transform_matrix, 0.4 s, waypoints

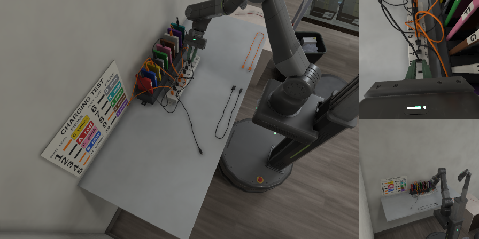R 590 -24 66, -1 59 -81, 100 2 1, 15. Base. Camera 275 754 991, 20 -41 -89, -90 -44 0
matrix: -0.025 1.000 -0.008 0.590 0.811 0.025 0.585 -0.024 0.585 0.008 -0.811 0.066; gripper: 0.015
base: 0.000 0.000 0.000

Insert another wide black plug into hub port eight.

matrix: -0.025 1.000 -0.007 0.591 0.810 0.024 0.586 -0.024 0.586 0.009 -0.811 0.057; gripper: 0.000
